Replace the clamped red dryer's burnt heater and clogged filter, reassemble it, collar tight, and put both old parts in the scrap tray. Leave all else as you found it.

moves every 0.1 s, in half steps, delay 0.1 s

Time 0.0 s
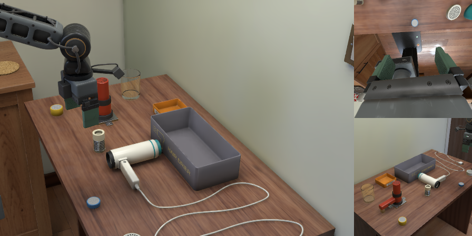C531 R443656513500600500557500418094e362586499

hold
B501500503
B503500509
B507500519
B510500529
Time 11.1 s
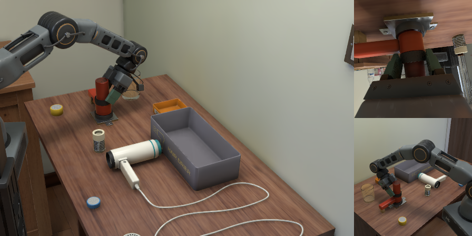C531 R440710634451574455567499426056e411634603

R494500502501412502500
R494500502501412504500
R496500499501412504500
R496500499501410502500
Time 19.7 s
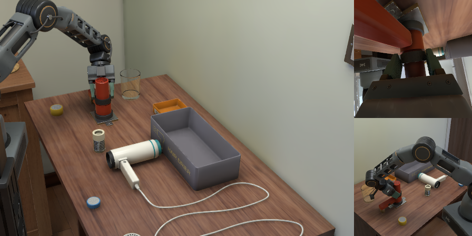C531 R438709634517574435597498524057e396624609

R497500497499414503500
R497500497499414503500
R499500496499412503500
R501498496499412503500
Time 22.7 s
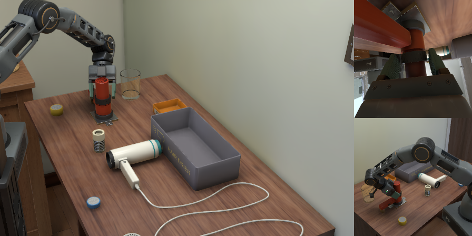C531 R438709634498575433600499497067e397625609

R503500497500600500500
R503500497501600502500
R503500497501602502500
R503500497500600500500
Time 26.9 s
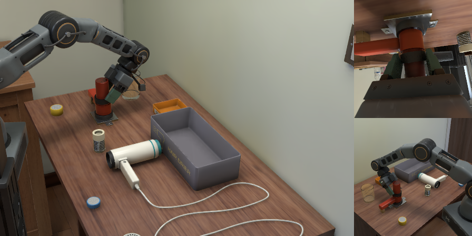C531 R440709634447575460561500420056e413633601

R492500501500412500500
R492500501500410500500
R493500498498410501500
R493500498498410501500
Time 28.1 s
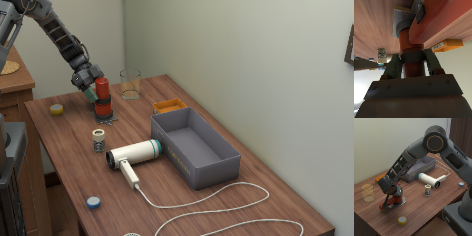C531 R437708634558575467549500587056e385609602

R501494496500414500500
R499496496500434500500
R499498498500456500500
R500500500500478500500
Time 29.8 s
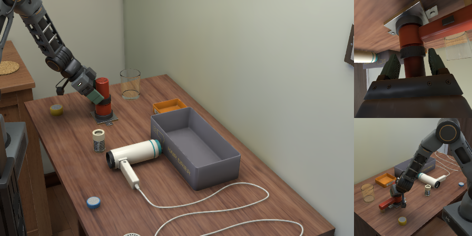C531 R437706633566575506492500600066e381599590

R501474502500532530500
R503488501502536533500
R503496501505538537500
R503498501507540536500
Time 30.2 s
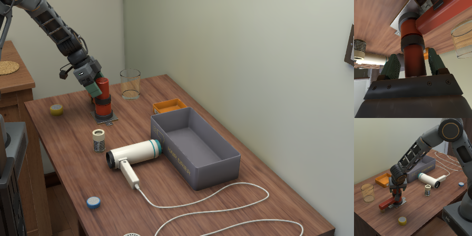C531 R437701633547588493516500599066e381597587

R503496501510540535500
R503496501513538536500
R504494501517538534500
R504494501518538532500
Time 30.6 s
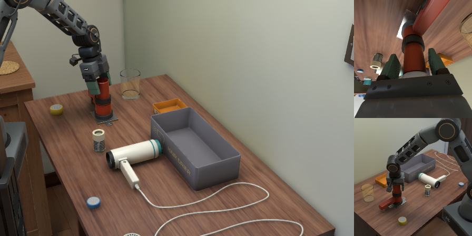C531 R438700633519598491544500590066e386599586

R503496501516534526500
R503498501514526521475
R502498499509514512500
hold
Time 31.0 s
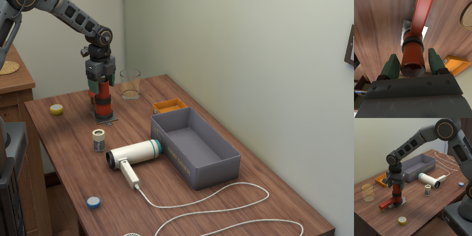C531 R438699633500600500563500578066e391600584

hold
hold
hold
hold
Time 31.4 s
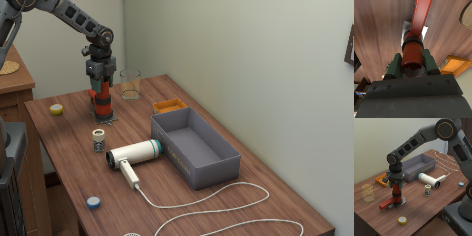C531 R438699633500600500563500578046e391600584

hold
R500500500500502500494
R500494500
R500488500
R500488500
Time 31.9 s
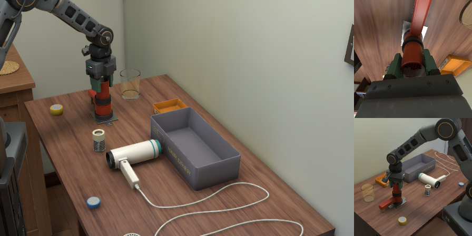C531 R438698633500600500564500577046e391599584

R500492500
R500490500
hold
hold
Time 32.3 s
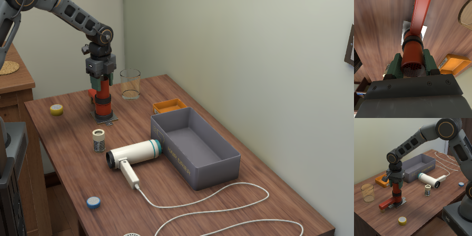C531 R438697633500600501564500577046e390599583

hold
R500486500
R500468500
R500442500
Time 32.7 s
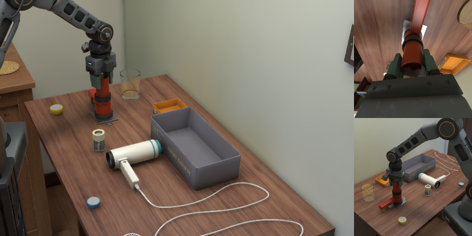C531 R438694633500600500564500577046e390598583

R500424500
R499414496
R500422489500504500500
R499454462498518501500
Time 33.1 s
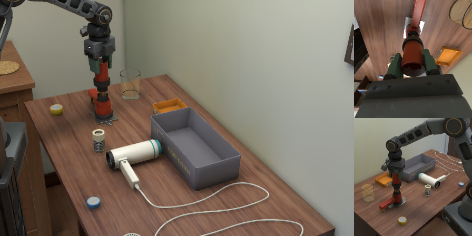C531 R438678632500600501564500577046e385594578

R495490434498532501500
R494524419500538500500
R494546419500538500500
R496566436500530500500
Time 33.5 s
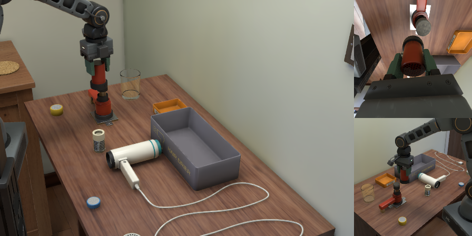C531 R437678618500600501580500560046e380590570

R496578453498522501500
R496584472497512499500
R499584485499506498500
R499584496
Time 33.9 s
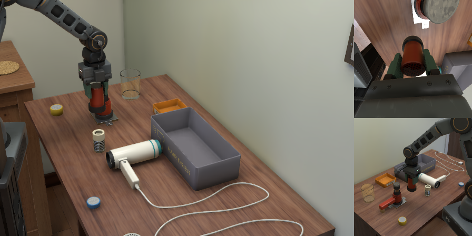C531 R437695609500600500588500548046e383591570

R499580498
R500560500500500500500
R500538500
R498518501
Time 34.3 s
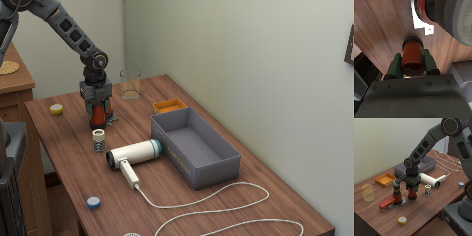C531 R437710609500600500588500547046e392596576

hold
hold
hold
R500506500
R500514500
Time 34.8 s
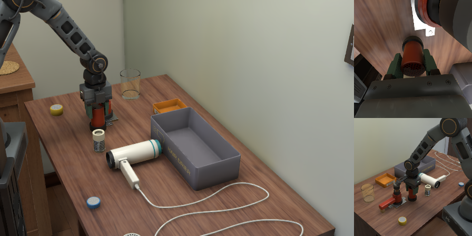C531 R437712609500600500588500547046e393597577

R500520500
R500522500
R500520500
R500516500
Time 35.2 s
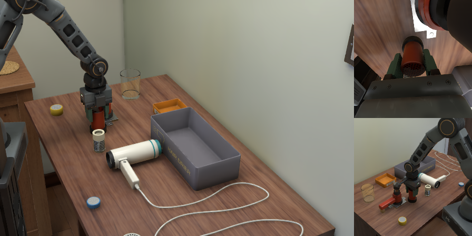C531 R437716609500600500588500547046e395599578

R500510500
hold
hold
R500502500500500500518
hold
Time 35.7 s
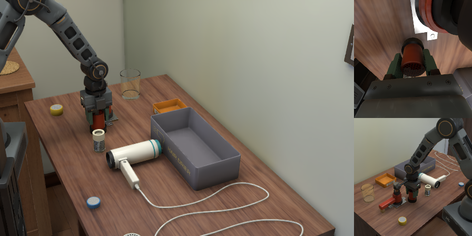C531 R437718609500600500588500547046e396600579

hold
hold
hold
hold
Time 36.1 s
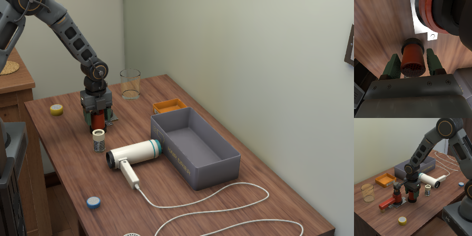C531 R437718609500600500588500547063e396600579

R500492500
R500478500
R501454502500502500500
R500428506501506502500
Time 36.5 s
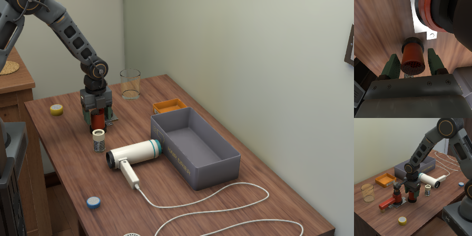C531 R437716609500600500588500547064e395599578

R500422519505518502491
R502436535510536503500
R504452547512550504500
R506460551512554504500
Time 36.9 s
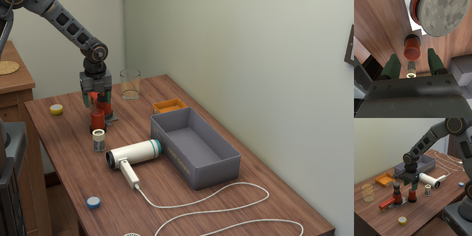C531 R437701613499600504594499534063e388594574

R506462551513552502500
R504464552515552501500
R506464551515552499500
R506464551514552497500
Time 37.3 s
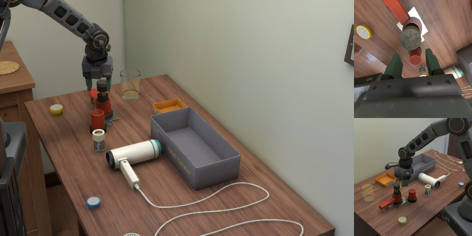C531 R438692624501599514600500494055e385593574

R505480543512546498500
R505508532509534497500
R504530518506520498500
R500532506
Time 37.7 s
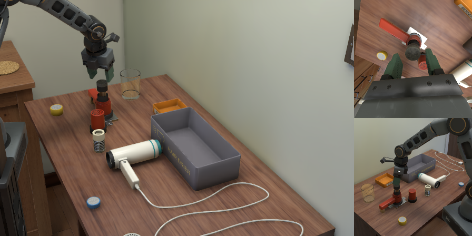C531 R439689633509597521593500462055e384593575

R498522501502502499481
hold
hold
hold
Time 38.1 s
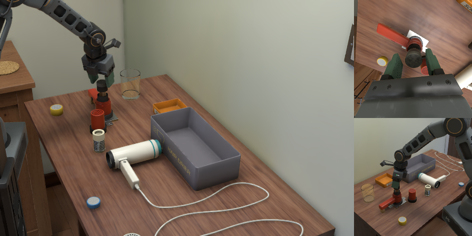C531 R439694634510597522591500459055e386594577

hold
hold
hold
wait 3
R503486501
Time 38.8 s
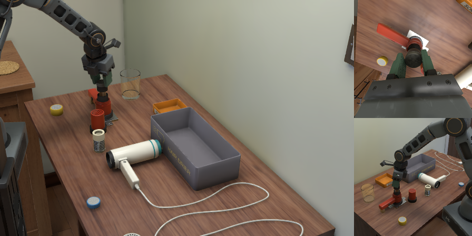C531 R439694634510597522591500459037e385594577

R507472502500502500500
R529462502500508500500
R557464505500514500500
R582492509498520501500
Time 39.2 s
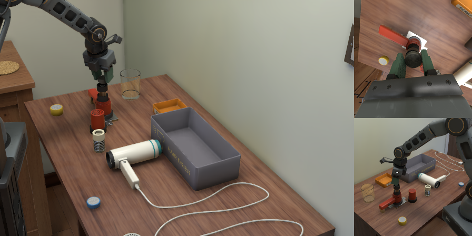C531 R441689634511597522590500456037e385593576

R594522508498524501500
R601536508500526500500
R601536508502526499500
R601536508502526499500
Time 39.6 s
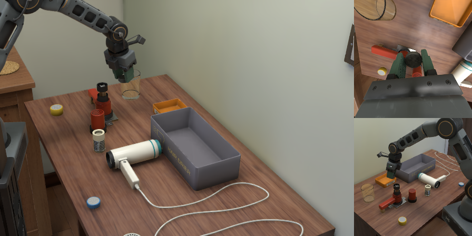C531 R461690636514597519581500442037e396601581

R603538509499528498500
R601538510499528498500
R601536508499526498500
R601538508502526499500
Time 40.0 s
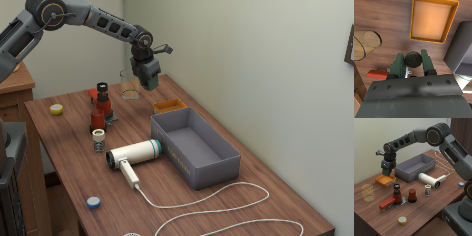C531 R483698638517597516568500427037e411616587

R597542509502524499500
R577556508499520498500
R555566504499516498500
R529558502
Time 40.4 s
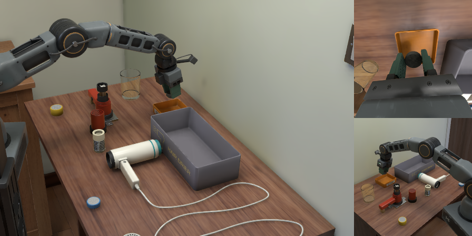C531 R503708640520597513554500416037e423639591

R511540502
R503518501
hold
hold
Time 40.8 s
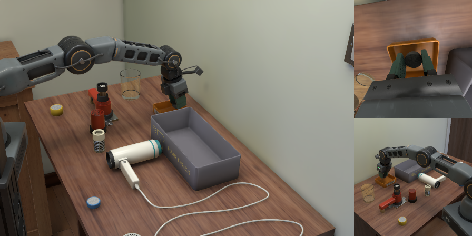C531 R507717640521597512551500414037e426650591

hold
R501510502
R500520500
R498530501
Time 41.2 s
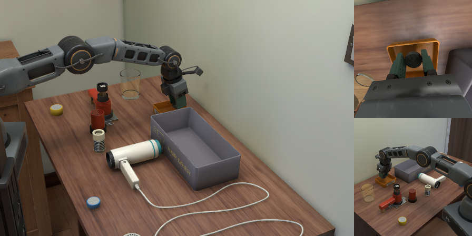C531 R507717640521597512551500414037e426650591

R500532500
R500530500
R500522500
R500510500
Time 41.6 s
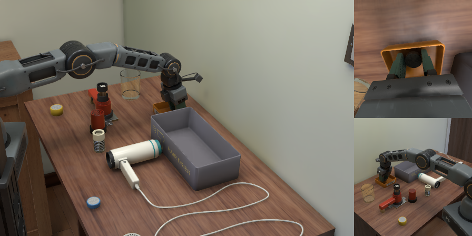C531 R507724640521597512551500414037e426654592

hold
hold
R498506501500500500510
hold
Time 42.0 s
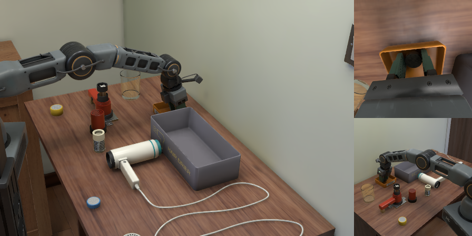C531 R507724640521597512551500414037e426655592

hold
hold
hold
hold
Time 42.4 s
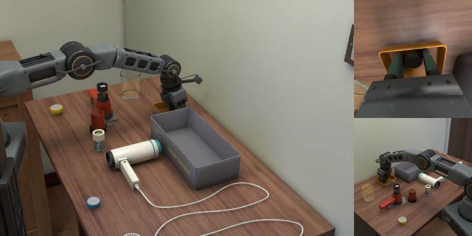C531 R507725640521597512551500414047e426654592

R500490500
R500476500
R489454498501498502500
R471430498499494503500
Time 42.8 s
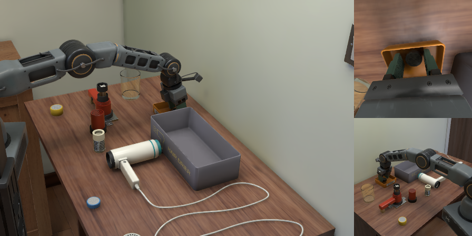C531 R507722640521597512552500414047e426653592

R445424496495486504508
R418436491494478506500
R402448489495476508500
R396452489493474509500
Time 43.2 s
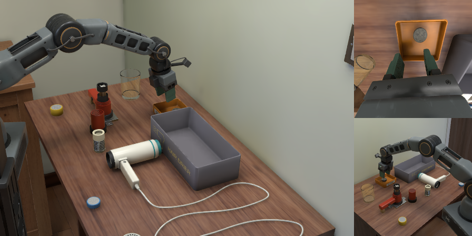C531 R493708639516598512561500421049e420632590

R394454489491472510500
R394454489491472510500
R394452489493474509500
R396454489493474509500
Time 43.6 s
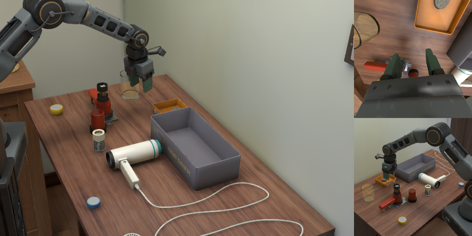C531 R470697636508599509576499435055e407612587

R394454489490472508500
R394454489489472506500
R405474490489476506500
R422512490491480505500
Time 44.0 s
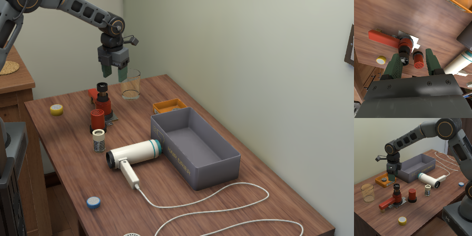C531 R447688634503600503587499451055e393600582

R449538495493486505500
R476544498
R494538500
R500534500
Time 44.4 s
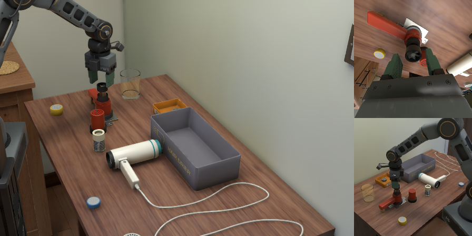C531 R438695633501600500591499459055e389598583

R500522500
hold
hold
R500500500500500500479
hold
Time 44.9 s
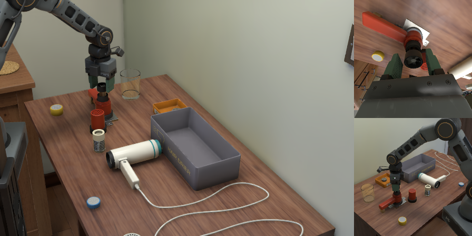C531 R438699633500600500591500459055e391599584

hold
hold
hold
hold
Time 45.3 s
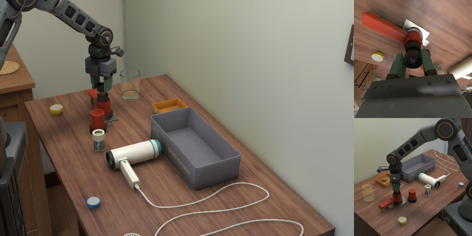C531 R438699633500600500591500459038e391600584

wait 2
R502486499
R506472500
R523468494500496500500
R546474486500494500500
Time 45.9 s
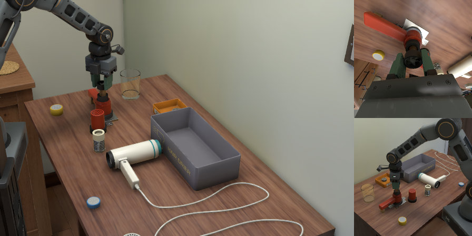C531 R439696633500600500591500459038e390599583

R569498479501492502500
R582524474500492500500
R577550476500492500500
R560568483502494499500
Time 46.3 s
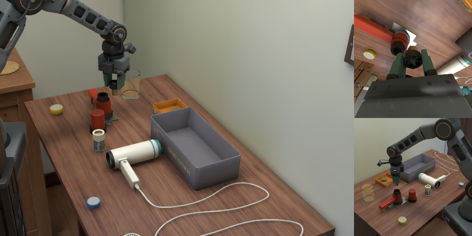C531 R452696629500600500593500464038e397602583

R536580489501496497500
R517580494
R504562499
R500540500
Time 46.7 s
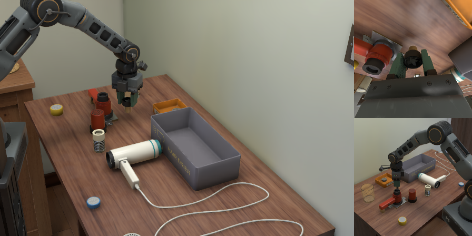C531 R461712626500600500594500467038e407611586

R498518501
hold
hold
hold
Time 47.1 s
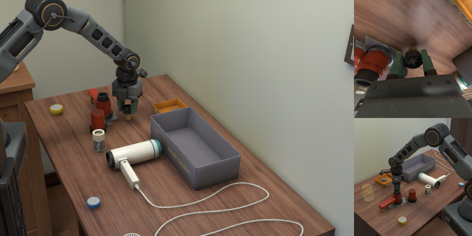C531 R461717626500600500594500467038e408614587

R500506500
R500512500
R500516500
R500514500
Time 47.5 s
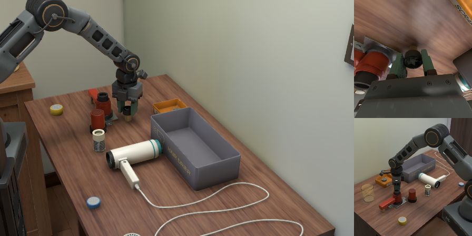C531 R461719626500600500594500467038e409615588

R500508500
hold
hold
R499502498500500500518
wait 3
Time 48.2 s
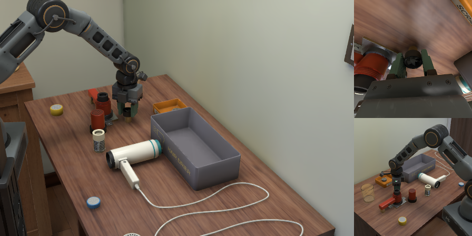C531 R461720626500600500594500467038e409615588

R500502500
hold
R500494500
R500480500
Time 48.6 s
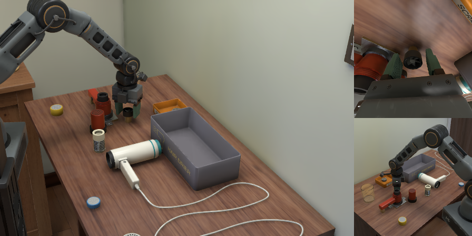C531 R461720626500600500594500467056e410616588

R498460501
R496438501
R481428507500502500500
R457430516500504500500
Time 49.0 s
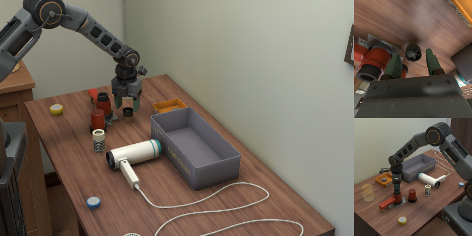C531 R461712626500600500594500467056e407611586

R434444522498508501500
R420464525498510501500
R422488524501508502500
R437510519501506502500
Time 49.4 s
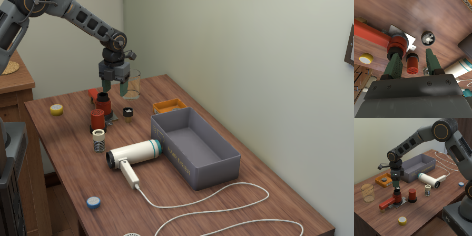C531 R448700630501600500592499462056e396602584

R460526512500504500500
R483532506500502500500
R496532501
R499528498
